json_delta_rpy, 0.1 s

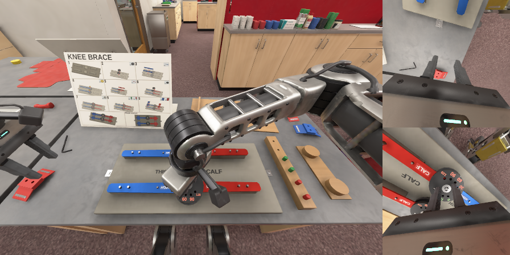R 246 7 69, 0 1 -100, -78 63 0, 26. L 260 350 151, 0 0 -100, -100 -1 0, 40. Base. Head 0 47. Camera 120 0 427, 68 0 -73, 0 -100 0

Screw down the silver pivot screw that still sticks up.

{"right": {"rotation": {"roll": -0.2, "pitch": 0.0, "yaw": 9.1}}}
